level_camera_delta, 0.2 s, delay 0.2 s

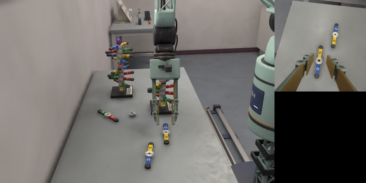R 91 568 975, -2 93 -37, -100 0 5, 50. Camera 645, -2 41 91, 100 4 0

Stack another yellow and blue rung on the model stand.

R502510500500502500500
